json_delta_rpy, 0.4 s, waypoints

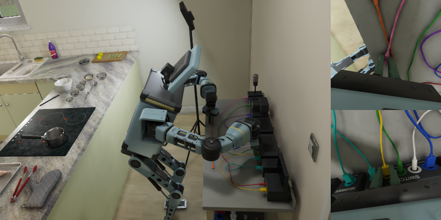R 616 -176 52, 13 0 -99, 0 100 0, 20. L 350 193 18, -3 -4 -100, 88 -48 -1, 13. Base. Camera 413 -1520 1239, -19 83 -53, 98 14 -13

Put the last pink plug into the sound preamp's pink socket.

{"right": {"position": {"x": 15.1, "y": 0.4, "z": -2.2}, "rotation": {"roll": -0.1, "pitch": -3.9, "yaw": 0.3}, "grip": 0.00}, "left": {"position": {"x": 1.9, "y": 0.7, "z": -0.7}, "grip": 0.00}, "base": {"forward": 0.1, "left": 0.0, "turn_left": 0.0}}
